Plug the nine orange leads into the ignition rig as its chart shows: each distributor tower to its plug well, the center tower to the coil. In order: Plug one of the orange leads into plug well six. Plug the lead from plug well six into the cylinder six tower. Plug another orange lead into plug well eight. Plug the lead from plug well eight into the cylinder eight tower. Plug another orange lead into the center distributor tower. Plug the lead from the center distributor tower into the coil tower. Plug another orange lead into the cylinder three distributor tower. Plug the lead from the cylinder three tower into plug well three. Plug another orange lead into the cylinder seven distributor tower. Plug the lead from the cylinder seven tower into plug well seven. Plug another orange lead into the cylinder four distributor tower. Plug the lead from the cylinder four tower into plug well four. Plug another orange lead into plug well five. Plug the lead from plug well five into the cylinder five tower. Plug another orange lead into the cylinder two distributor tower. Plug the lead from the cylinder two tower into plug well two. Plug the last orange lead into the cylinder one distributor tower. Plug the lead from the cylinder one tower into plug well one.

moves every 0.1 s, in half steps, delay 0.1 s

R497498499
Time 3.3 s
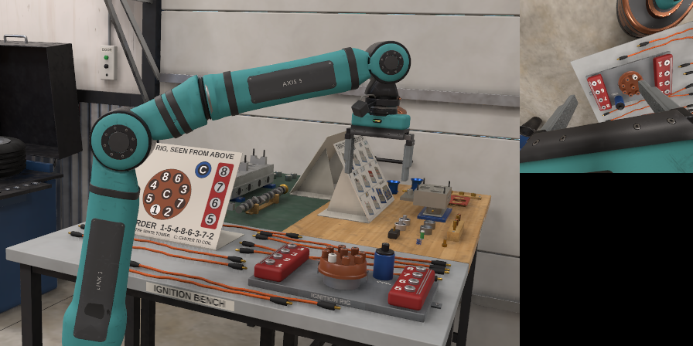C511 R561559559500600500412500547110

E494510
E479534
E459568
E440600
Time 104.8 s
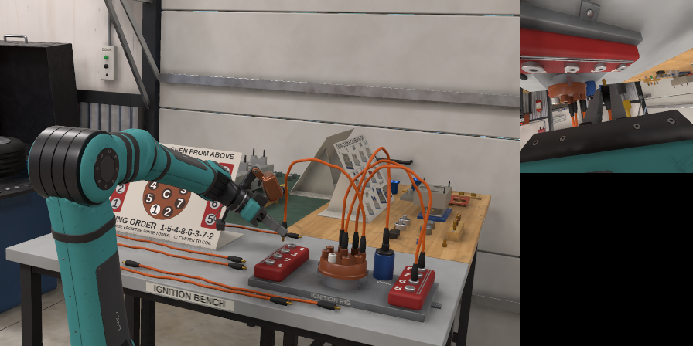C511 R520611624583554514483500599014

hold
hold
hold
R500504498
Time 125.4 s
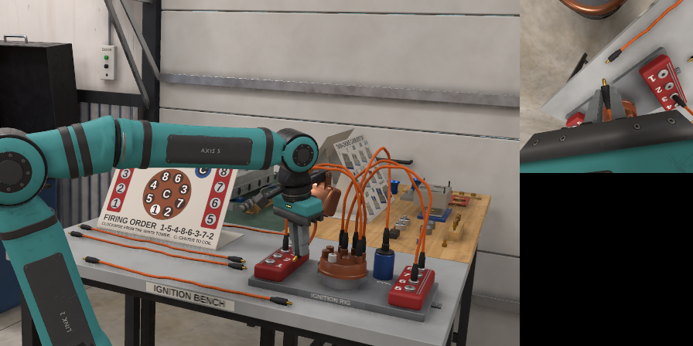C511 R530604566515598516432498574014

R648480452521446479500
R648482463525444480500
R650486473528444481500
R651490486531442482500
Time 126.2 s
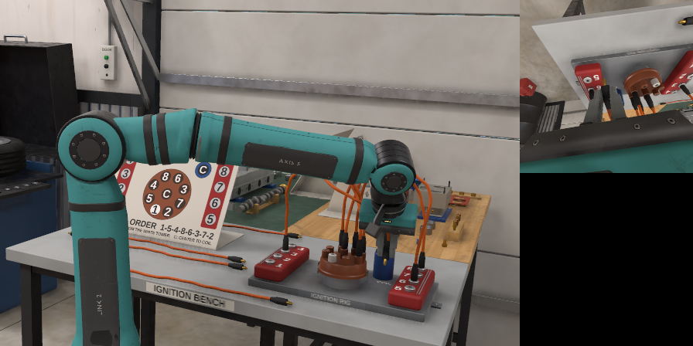C511 R576600560511585551402500521013

R631504555538430500500
R616510572538426503500
R595514584538424507500
R562526594537422510500
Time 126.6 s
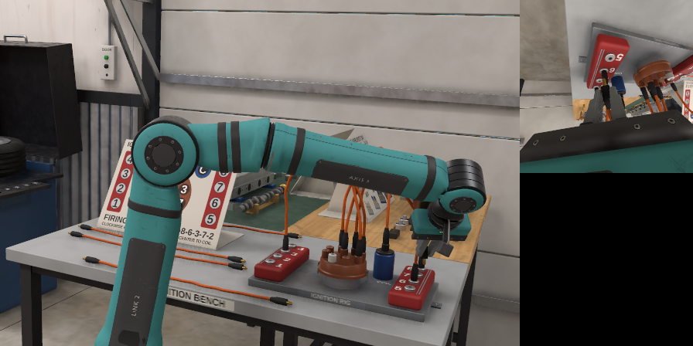C511 R596601568489574567401500483013

R529534599536424514500
R493544597530430516500
R472548586526442516500
R462542568518456513500
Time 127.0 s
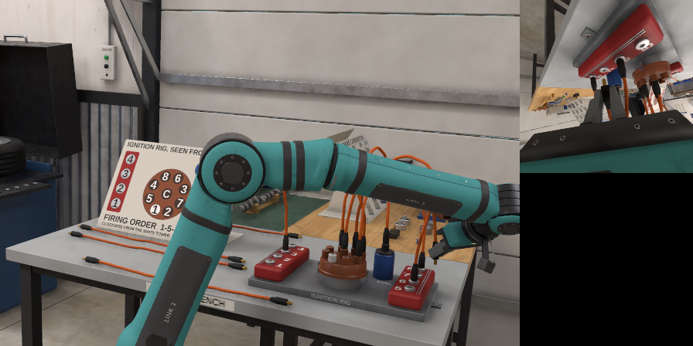C511 R602607582458560568415500447013

R464534546512472508500
R475520526
hold
hold
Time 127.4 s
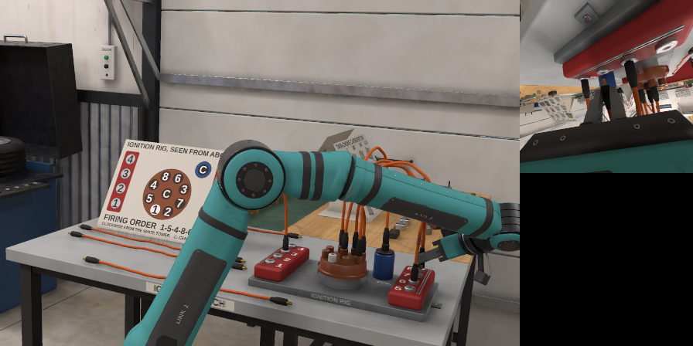C511 R597612590445553564424500435013

hold
hold
hold
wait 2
R494496500
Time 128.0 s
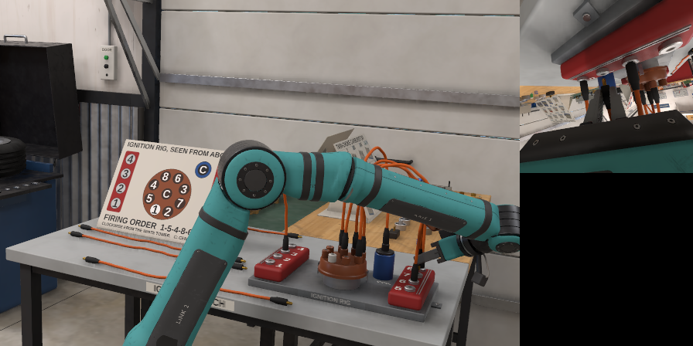C511 R597613590444553564425500434013

hold
hold
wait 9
R498502499
R498508499
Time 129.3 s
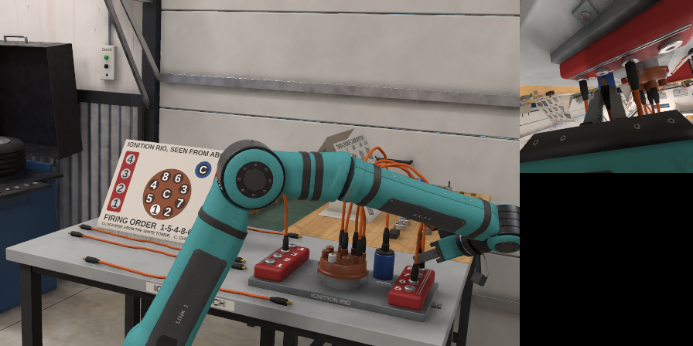C511 R596613590444553564425500434013

R498516499
R497520500
R497524500
R497524500
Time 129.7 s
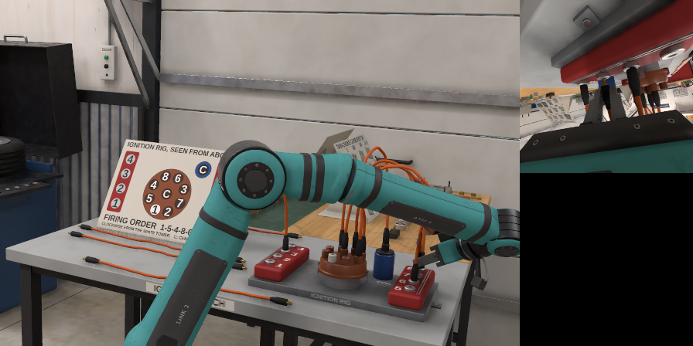C511 R596616590444553564425500434013

R497524500
R497524500
R497522500
hold
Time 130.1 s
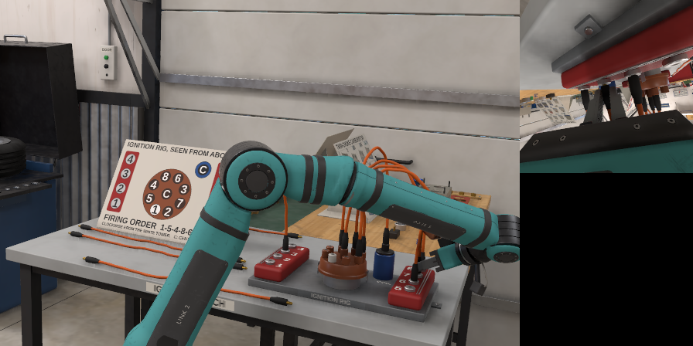C511 R596618590444552565425501434013

hold
hold
hold
R497504500496500499508
R497498500496498499510
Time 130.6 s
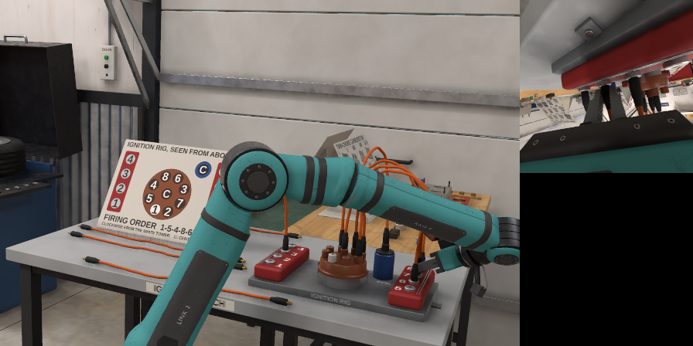C511 R596618590444551565425501434014

hold
R496488499
R504482493498500496500
R515474486498502496500
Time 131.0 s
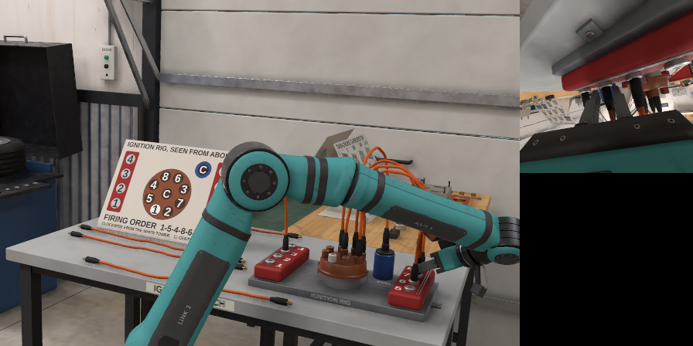C511 R596618590443552564425500434023

R533452478494504495500
R549428474489508491500
R564400479483512486500
R573378489477514481506
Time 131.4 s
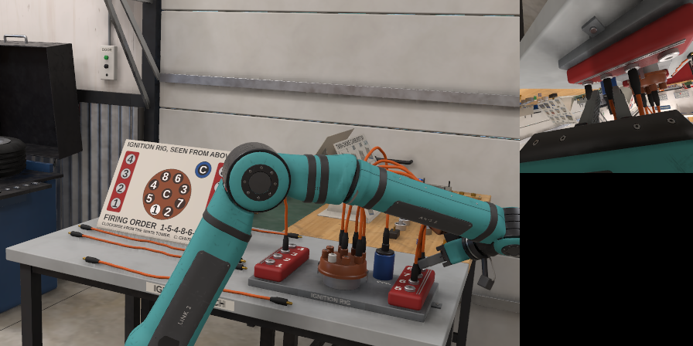C511 R602611587447556563424500435023

R570364506471516476500
R561358526464516474500
R545360550461516472500
R526366569460512470500
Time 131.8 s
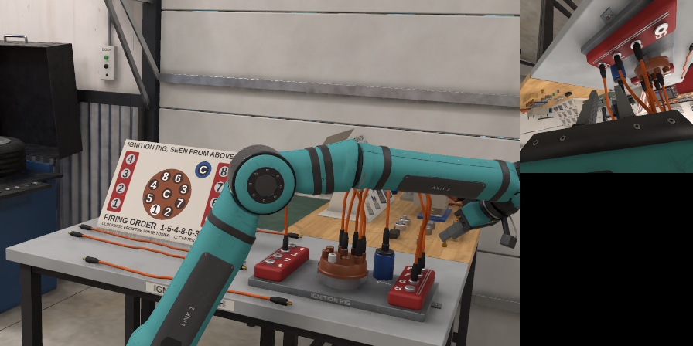C511 R613592588459572556419499442029

R502378587459508468500
R481390603456502468500
R460406615458498470500
R445422624458494470500
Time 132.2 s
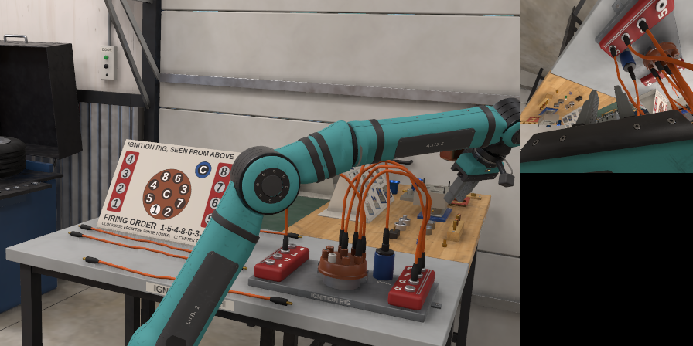C511 R614574601473588539417500445029

R432440628461490472500
R422454630463486473500
R413470629465484473500
R406484630467482474500
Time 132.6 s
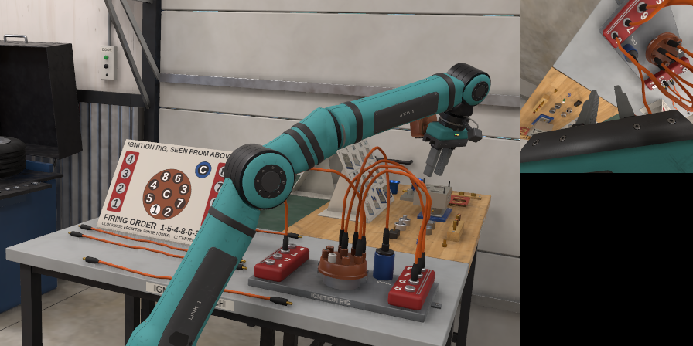C511 R604565621486597519420500440029

R401498628471480473500
R398512626474478475500
R395524623478476476500
R394536620479476479500
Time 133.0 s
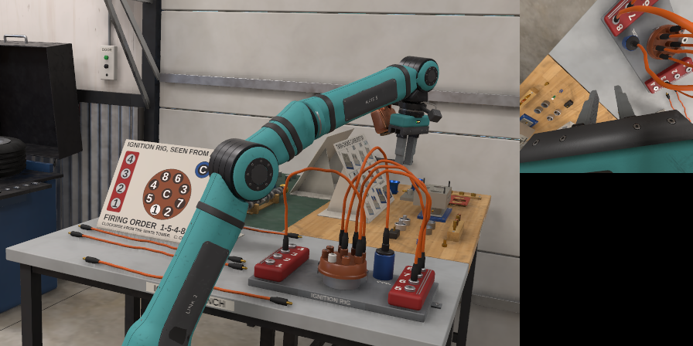C511 R590565640499600502426500432029

R393548616481476479500
R391556614483476480500
R389562609486476483500
R389566607488478484500
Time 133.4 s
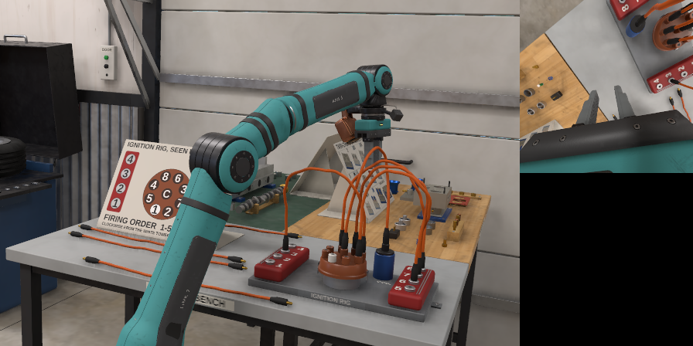C511 R574573658510599492435500424029

R390574606490478485500
R391578604490480487500
R391582602492480489500
R391584599493482490500
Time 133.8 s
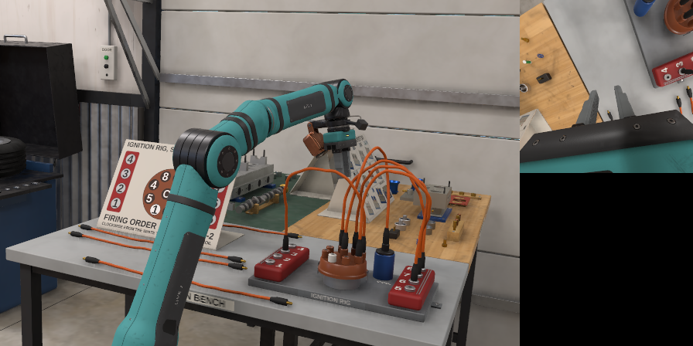C511 R558584675519597487444500417029

R392588599495482489500
R393590597496482490500
R395594594497484490500
R402598591498484492500
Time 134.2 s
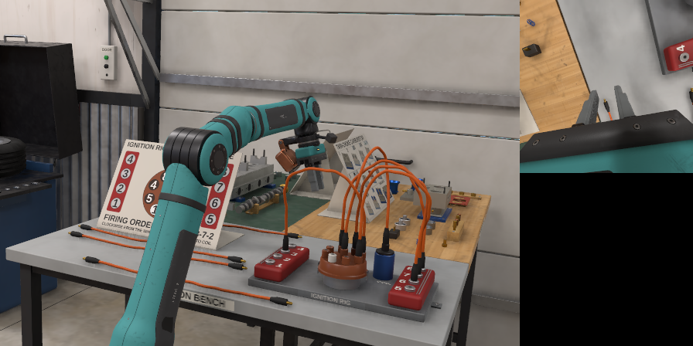C511 R542598690526596486453500412029

R414598581496486493500
R427592568497488495500
R446576550498492496500
R464556532
